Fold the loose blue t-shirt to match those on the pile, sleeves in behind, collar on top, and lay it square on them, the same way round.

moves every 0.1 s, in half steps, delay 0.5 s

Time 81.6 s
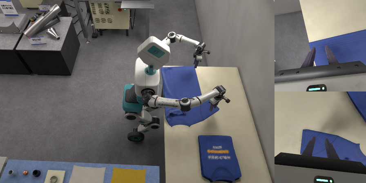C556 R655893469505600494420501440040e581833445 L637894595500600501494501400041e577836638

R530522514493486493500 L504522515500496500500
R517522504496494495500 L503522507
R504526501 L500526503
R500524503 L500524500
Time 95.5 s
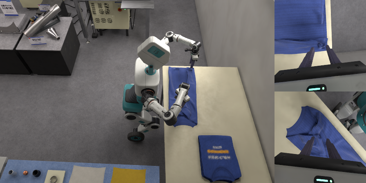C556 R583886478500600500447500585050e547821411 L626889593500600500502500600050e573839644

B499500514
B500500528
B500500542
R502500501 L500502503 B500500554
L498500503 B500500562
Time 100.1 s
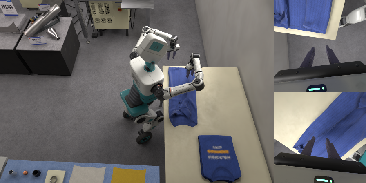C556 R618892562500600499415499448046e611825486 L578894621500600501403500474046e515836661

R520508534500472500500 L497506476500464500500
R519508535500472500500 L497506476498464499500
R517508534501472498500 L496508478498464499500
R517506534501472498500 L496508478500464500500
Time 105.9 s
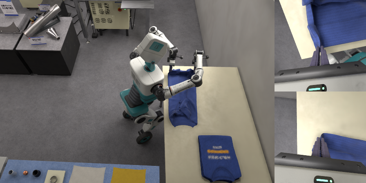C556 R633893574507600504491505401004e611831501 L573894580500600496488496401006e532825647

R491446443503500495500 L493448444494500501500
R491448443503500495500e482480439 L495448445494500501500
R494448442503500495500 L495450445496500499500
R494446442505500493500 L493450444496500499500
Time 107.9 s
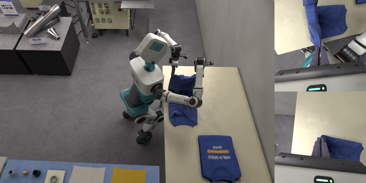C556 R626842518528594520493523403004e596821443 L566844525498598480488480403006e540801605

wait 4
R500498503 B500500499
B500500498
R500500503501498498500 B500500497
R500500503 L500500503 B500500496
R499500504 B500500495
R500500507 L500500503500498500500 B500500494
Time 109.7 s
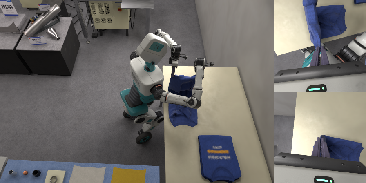C556 R626842517528594520492523403004e594820442 L566844524499598479487479403006e542801605

R503500524500494500500 L501500513500494500500 B500500485
R503500527500494500500 L502498514500494500500 B500500484
R503500527502494501500 L501498513500494500500 B500500483
R503500527502494501500 L500500514500494500500 B500500483
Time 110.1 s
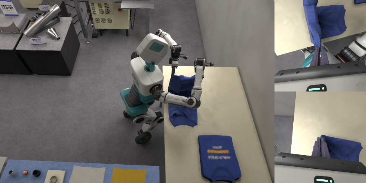C556 R625842516528594519491522403004e592819441 L566844524499598479487479403006e544801606

R505500528501494498500 L501500516500494500500 B500500482
R505500531501492498500 L503500517502492501500 B500500481
R503500531500492500500 L503500517502492501500e490494515 B500500480
R503500531500492500500 L501500516500494500500 B500500479
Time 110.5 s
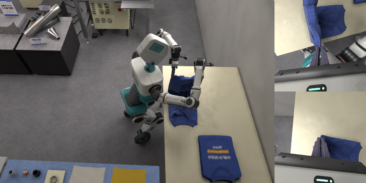C556 R625842515528594519491522403004e589818440 L566844524499598479486479403006e547801606

R503498534501492498500 L503500517500492500500 B500500479
R505500535503492500500 L505500518500492500500 B500500479
R506500536502492501500e509488526 L502500518500492500500 B500500478
R505500538500492500500 L502500518500492500500 B500500477
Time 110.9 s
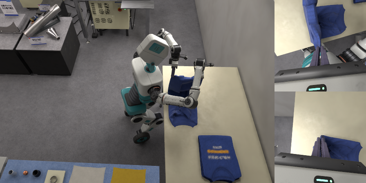C556 R625842514529594519491523403004e586817440 L566844523498598479486479403006e550801607

R505500538501492498500 L502500521500492500500 B500500477
R505500538501492498500 L502500521500490500500 B500500477
R506500541500490500500 L502498521500490500500 B500500476
R506498541500490500500 L502500521500492500500 B500500476
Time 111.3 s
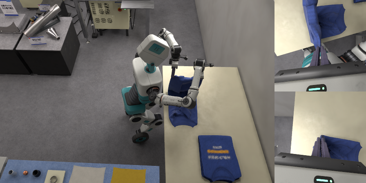C556 R625842514529594520490523403004e582815439 L566844523498598479485479403006e553800607

R506500541500492500500 L504500522500490500500 B500500476
R506500541501492498500 L504500522500490500500 B500500476
R504500542501490498500 L502500521500490500500 B500500475
R504500542502490501500 L502500521500490500500 B500500475
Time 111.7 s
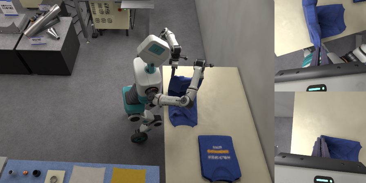C556 R625842513529594519490523403004e578813439 L566844523498598479485479403006e558800608

R507500542502490501500 L502500521502490501500 B500500476
R507498542501490498500 L504500522502490501500 B500500476
R504498542501490498500 L503500524500492500500 B500500476
R504500542500492500500e509492533 L501500523500492500500 B500500476
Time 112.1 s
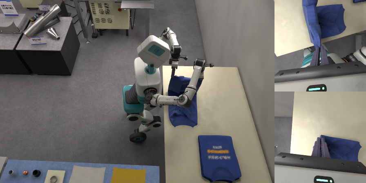C556 R625842513529594519489523403004e575812441 L566844523498598479485479403006e562800609

R506502543500492500500e509492533 L502500521500490500500 B500500476
R507500542501490498500e511496532 L502500521500490500500 B500500476
R506498541501490498500e513498531 L502498521500490500500 B500500476
R506500541500490500500e513496534 L504500522500490500500 B500500477
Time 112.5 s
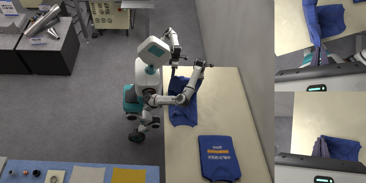C556 R625842513529594519490523403004e571812442 L566844522498598480485479403006e566800608

R506500541500490500500 L502500521500492500500 B500500477
R506500541501492498500 L502500521500490500500 B500500478
R504500539503492500500 L503500520502490501500 B500500478
R505500538500492500500 L503500520500492500500 B500500479
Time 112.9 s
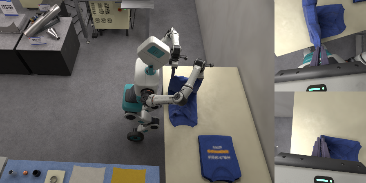C556 R625842513529594519489523403004e567810444 L566844522498598479484479403006e571800608

R505500538500492500500 L503500520500492500500 B500500479
R505498538500492500500 L502498521500492500500 B500500480
R505500535501492498500 L502498518500492500500 B500500481
R505500535501492498500 L502500518500492500500 B500500481
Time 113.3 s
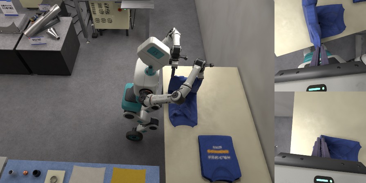C556 R625842513529594519490523403004e563810447 L566844523498598479485479403006e575800608

R506500533500492500500 L502500518500492500500 B500500482
R504500532500492500500 L503500517500492500500 B500500483
R503500531500492500500 L503500517500492500500 B500500484
R504500530500494500500 L501500516502494501500 B500500484
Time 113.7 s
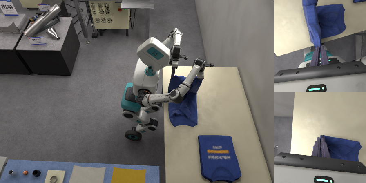C556 R625842514528594519490523403004e561810450 L566844523498598479485479403006e579801608

R505500528503494500500 L501500516502494501500 B500500485
R505500528501494498500 L502500514500494500500 B500500486
R503500527500494500500 L501500513500494500500 B500500487
R503500524500494500500 L501500513500494500500 B500500488
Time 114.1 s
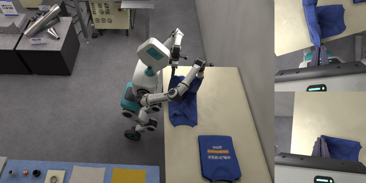C556 R625842514528594519490523403004e558810453 L566844523498598479486479403006e582801607

R502500521500494500500 L502500511500494500500 B500500489
R503500520 L502500511500496500500 B500500490
R502498521500496500500 L502500511500496500500 B500500491
R502498518501496498500 L501500508500496500500 B500500493
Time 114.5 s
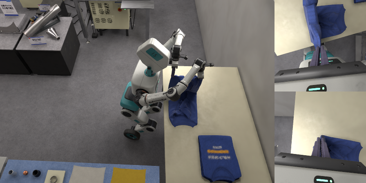C556 R625842515529594520491523403004e556811455 L566844523498598479486479403006e585802607

R503500517501496498500 L500500507500496500500 B500500494
R502500514 L500500507 B500500494
R502500511502498501500 L501500506500498500500 B500500495
R501500508 L501500506500498500500 B500500497
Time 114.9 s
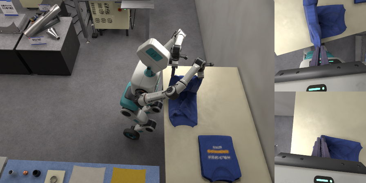C556 R625842515528594519491523403004e555811458 L566844524498598479486479403006e587802606

R500500507500498500500 L499500504500498500500 B500500498
R500500507 L500500503500498500500
R501498506500498500500
L502500501
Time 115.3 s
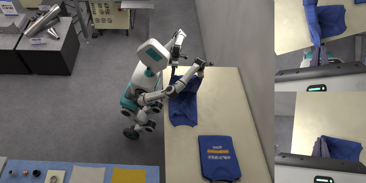C556 R626842517528594520492523403004e554811460 L566844524498598479487479403006e588803606

R500500503 L500500503
hold
hold
hold
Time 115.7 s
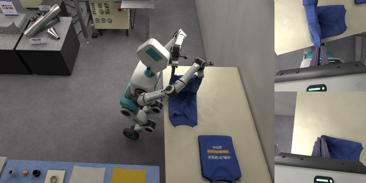C556 R626842517528594520493523403004e554811461 L566844525498598479488479403006e588803607

hold
hold
hold
hold
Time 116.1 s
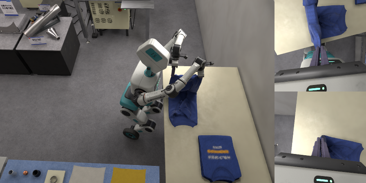C556 R626842518528594520493523403004e554811462 L567844525498598479488479403006e588803607

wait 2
R499496494 L500496493
R498496486 L497494483500498500500
R497508473503498502500 L496508470
R496526461507498505500 L496524461497500500500
R495544448508498506500 L496542451494500501500
R494556442507498507500 L493554444
R494560439507498507500 L493558441496500499500
R493564437506498509500 L494562439496500499500
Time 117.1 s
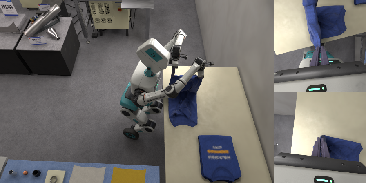C556 R625842516528594520493523403004e554811461 L566844523499598479489479403006e588802605

R492564435504498508500 L494562439496500499500
R492564435504500508500 L493562437494500501500
R492564435504500508500 L492562438494500501500
R493564437504498508500 L492562438
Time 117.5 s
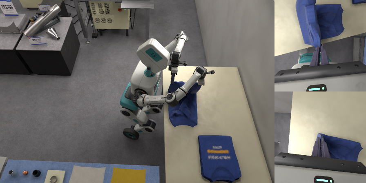C556 R624852504523594526494528404004e554817447 L565854511498597477489477403006e590802598

R493564437504498508500 L493560437496500499500
R493564437504498508500 L493560437494500501500
R494562439501498508500e485530470 L494560439494500501500e498510444
R494560439501498508500 L494558442496500499500e495510445
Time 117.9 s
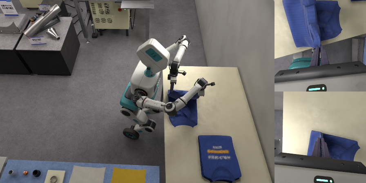C556 R622867490518594530493531405004e552826433 L563868497498597474489474404006e593803586

R493556444501500508500 L496552446494498498500
R494552449501500508500 L496548451
R496542458501498508500 L496540458494500501500
R497534466500498507500 L496530468
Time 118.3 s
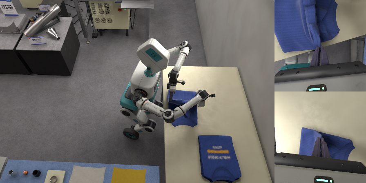C556 R621881476511594533493534406004e548836423 L562882484498596472489472405006e594806572

R498520482499500504500 L500516483496500499500
hold
hold
hold
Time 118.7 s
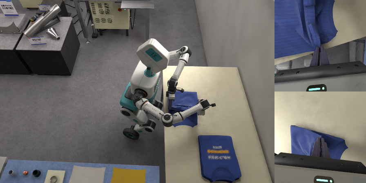C556 R620893464505594534491534407004e546842419 L560893472498595470489470405006e593809559

R500500500 L498500499
hold
hold
R500502486504500501500 L499500484499500502500
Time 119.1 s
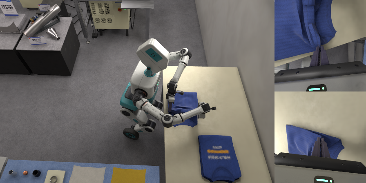C556 R619897461502594534491534406004e546845418 L560896469498595468489468406006e593811556

R500504466510500500500 L498504464496500502500
R499506453513500499500 L499506453494500501500
R499508453513500499500 L500508451493500500500
R499510456513500499500 L499510456491500499500
R498514457513500499500 L497514459493500500500
R498518464512500501500 L497518466494500501500
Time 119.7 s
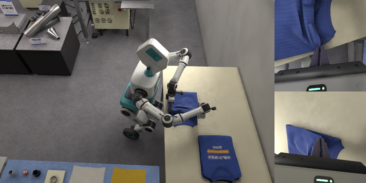C556 R619897460502594535491535407004e546845418 L560896468498594467489467406006e593812555

R497520473507500500500 L500518473494500501500
R499512487504500498500 L499512484
R501504496 L499504494
L500500500498500499500
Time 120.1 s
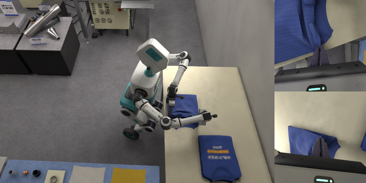C556 R619898449503590544491544411004e543849415 L560898457498593463489463408006e591815548

hold
hold
R500506500 L500506500
R500510500502500501516 L500510500500500500514
